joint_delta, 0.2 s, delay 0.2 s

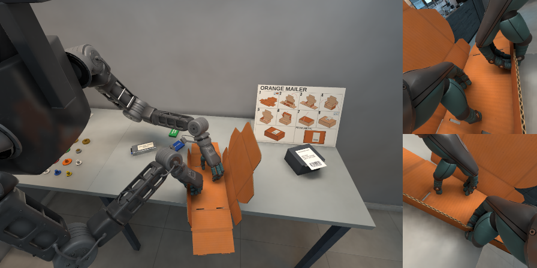R joints 15 7 -50 100 0 -86 50, 425 35 878, -22 6 -97, 97 4 -22, 0, tips 14 39 121, 19 51 121, 5 55 122, -12 55 121. L joints 12 23 -25 97 45 -64 -25, 502 121 869, -4 -6 -100, -66 75 -2, 65, tips 15 -7 124, 21 -88 126, 4 -86 126, -12 -89 122. Torso joints 464. Base. Camera 513 -453 1607, -5 75 -66, 100 5 -2

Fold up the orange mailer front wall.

R490502495488503506502500t506530485i501488495m500495498r501496498 L453532588536594484549501t500501500m500498499r500500500 T499 B500500500
